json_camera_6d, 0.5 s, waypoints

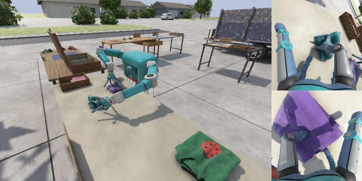R -244 -57 1372, 9 93 37, -55 -26 79, 67, tips 0 -40 123, 96 0 109, 0 40 123, -96 0 108. L -273 114 988, -75 32 58, -51 -84 -20, 40, tips 0 27 124, 92 0 112, 0 -26 123, -90 0 114. Base. Camera 640, -1 -87 -49
{"right": {"position": [-0.244, -0.057, 1.372], "rotation": [-0.827, 0.276, -0.489, -0.554, -0.258, 0.791], "gripper": 0.067, "thumb": [0.000, -0.040, 0.123], "index": [0.096, 0.000, 0.109], "middle": [0.000, 0.040, 0.123], "ring": [-0.096, 0.000, 0.108]}, "left": {"position": [-0.273, 0.114, 0.988], "rotation": [-0.420, 0.448, -0.789, -0.511, -0.835, -0.202], "gripper": 0.040, "thumb": [0.000, 0.027, 0.124], "index": [0.092, 0.000, 0.112], "middle": [0.000, -0.026, 0.123], "ring": [-0.090, 0.000, 0.114]}, "base": [0.000, 0.000, 0.000]}

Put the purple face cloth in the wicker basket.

{"right": {"position": [-0.244, -0.051, 1.375], "rotation": [-0.827, 0.277, -0.490, -0.555, -0.258, 0.791], "gripper": 0.068, "thumb": [0.000, -0.041, 0.123], "index": [0.095, 0.000, 0.109], "middle": [0.000, 0.041, 0.123], "ring": [-0.097, 0.000, 0.108]}, "left": {"position": [-0.273, 0.114, 0.988], "rotation": [-0.420, 0.448, -0.789, -0.511, -0.835, -0.202], "gripper": 0.040, "thumb": [0.000, 0.027, 0.124], "index": [0.096, 0.000, 0.108], "middle": [0.000, -0.026, 0.123], "ring": [-0.094, 0.000, 0.110]}, "base": [0.000, 0.000, 0.000]}
